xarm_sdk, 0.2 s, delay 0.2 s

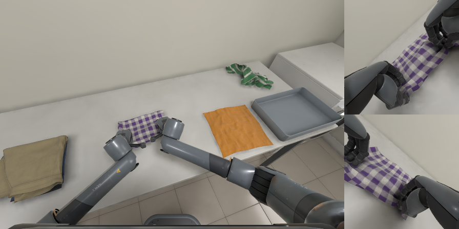R 545 50 820, 3 1 -100, 93 36 3, 0, tips 17 44 121, 24 58 124, 6 57 124, -13 53 121. L 473 211 824, 2 2 -100, -96 -26 -2, 29, tips 17 -24 123, 26 -69 124, 6 -69 124, -15 -70 121. Base. Head 0 52. Camera 125 0 1504, 62 0 -78, 0 -100 0
right.set_servo_cartesian([544.8, 49.9, 820.4, 178.0, -0.1, 111.4])
right.set_gripper_position(0)
right.move_thumb(17.0, 44.3, 120.6)
right.move_index(24.5, 57.8, 123.9)
right.move_middle(5.6, 56.8, 123.7)
right.move_ring(-13.1, 53.5, 121.1)
left.set_servo_cartesian([473.1, 211.2, 824.1, -178.6, 1.1, -74.6])
left.set_gripper_position(257)
left.move_thumb(16.9, -23.7, 123.4)
left.move_index(25.6, -69.2, 124.2)
left.move_middle(5.6, -69.3, 124.2)
left.move_ring(-14.6, -69.6, 120.7)
base.move(0.0, 0.0, 0.0)
head.move(0.0, 51.7)

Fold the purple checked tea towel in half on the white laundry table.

right.set_servo_cartesian([544.9, 49.8, 819.5, 178.1, -0.2, 111.3])
right.set_gripper_position(2)
right.move_thumb(20.1, 63.0, 111.5)
right.move_index(23.5, 43.9, 117.9)
right.move_middle(5.6, 50.4, 120.9)
right.move_ring(-13.3, 53.9, 121.2)
left.set_servo_cartesian([473.3, 211.1, 837.6, -178.6, 1.1, -74.7])
left.set_gripper_position(259)
left.move_thumb(17.0, -23.5, 123.5)
left.move_index(25.3, -69.3, 124.2)
left.move_middle(5.6, -69.4, 124.1)
left.move_ring(-14.3, -69.7, 120.6)
head.move(-0.2, 51.7)
